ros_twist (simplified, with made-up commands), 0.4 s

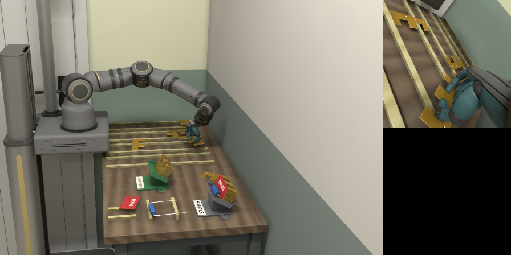R 520 -38 882, 3 0 -100, -36 93 -1, 10, tips 14 23 91, 14 53 93, 6 36 54. Base. Camera 157 -1789 1626, 19 92 -36, 98 -19 3

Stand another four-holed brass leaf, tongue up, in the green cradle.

twist: {linear: {x: -0.002, y: -0.004, z: 0.003}, angular: {x: 0.00, y: -0.02, z: -0.04}}
gripper: {position: 0.000}
thumb: {thumb_x: 0.000, thumb_y: 0.000, thumb_z: 0.000}
index: {index_x: 0.000, index_y: 0.000, index_z: 0.000}
middle: {middle_x: 0.000, middle_y: 0.003, middle_z: -0.001}
cmd_vel: {linear: {x: 0.000, y: 0.000}, angular: {z: 0.000}}
